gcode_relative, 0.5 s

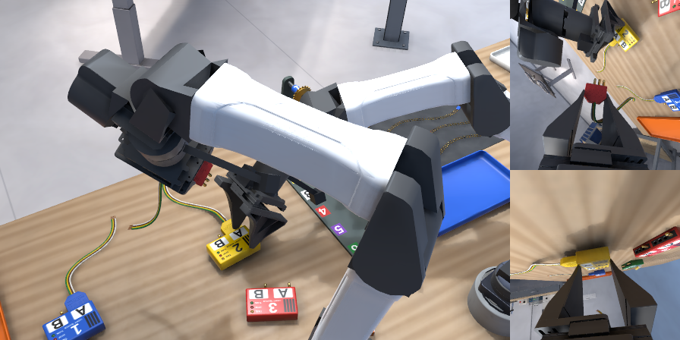R 346 244 34, 2 70 -72, -100 5 3, 49. L 336 329 246, 56 -32 -76, -24 81 -53, 34. Camera -134 586 757, 57 -43 -70, -61 -79 -1

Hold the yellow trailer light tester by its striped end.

T1 G91 G1 X8.5 Y0.2 Z11.2 A-2.6 B-12.8 C13.5 S38.9
T2 G91 G1 X6.5 Y-4.0 Z-81.4 A-8.7 B16.6 C4.5 S24.3
